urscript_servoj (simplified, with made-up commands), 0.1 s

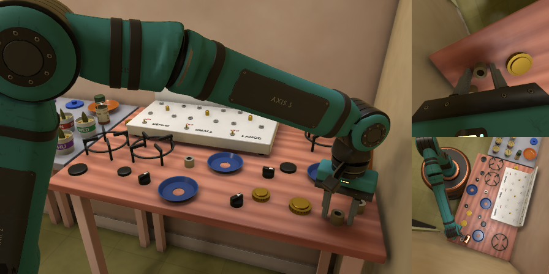R joints 37 16 98 0 65 -47, 644 -440 21, 0 0 -100, -18 98 0, 42. Camera 45 -569 522, 67 56 -48, 63 -77 -2
servoj([0.6480, 0.2802, 1.7143, 0.0038, 1.1396, -0.8261])
rq_move(158)

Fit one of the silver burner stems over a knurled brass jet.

servoj([0.6493, 0.2811, 1.7146, 0.0040, 1.1395, -0.8274])
rq_move(251)
